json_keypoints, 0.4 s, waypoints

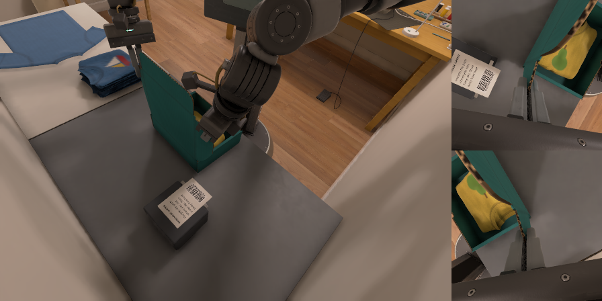R 486 -207 208, 24 25 -94, 73 -69 0, 3. L 608 50 207, -5 -33 -94, -99 16 0, 3. Base. Camera 916 169 625, -56 -13 -82, -36 93 10
{"right": {"points": [457.0, -237.3, 320.3, 477.3, -199.2, 207.7, 494.0, -214.9, 207.8]}, "left": {"points": [613.7, 89.7, 320.2, 596.5, 51.4, 207.2, 619.1, 47.8, 207.3]}, "base": [0.0, 0.0, 0.000]}

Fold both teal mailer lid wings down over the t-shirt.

{"right": {"points": [442.8, -218.7, 320.2, 472.6, -187.5, 207.5, 485.0, -209.4, 207.5]}, "left": {"points": [591.9, 90.6, 319.9, 585.5, 48.6, 207.0, 610.4, 52.2, 207.0]}}
